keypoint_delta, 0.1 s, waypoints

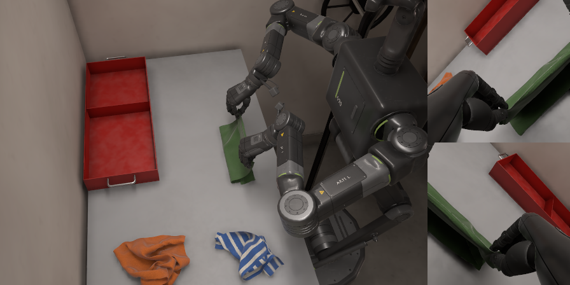R 91 1129 1018, 0 100 0, -94 0 -35, 0, tips 15 40 124, 22 51 126, 4 47 125, -12 47 122, -27 49 109. L 123 1128 819, -1 100 0, 100 1 -3, 0, tips 16 -41 124, 22 -52 126, 4 -47 126, -13 -47 122, -27 -49 110. Base. Camera 1234, 0 79 62, 100 0 0

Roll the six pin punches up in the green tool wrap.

R530529505501500498501500498t505538478i496476488m501488494r500500500l500500500 L531530504499499500499499500t505459475i496526487m501512493r500499500l499499500 B501500500
